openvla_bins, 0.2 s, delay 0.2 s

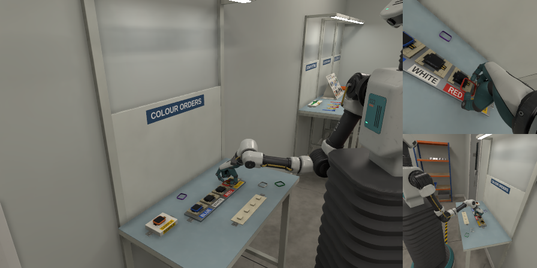R 124 238 1278, 4 95 32, -81 -16 57, 21, tips 17 22 107, 17 70 108, 6 45 63, -10 42 56, -22 42 51. Base. Camera 694, -4 -94 -33

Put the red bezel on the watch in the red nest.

126 131 129 128 128 128 14 128 128 128 128 128 128 128 128 128 128 128 128 128 128 128 128 128 128
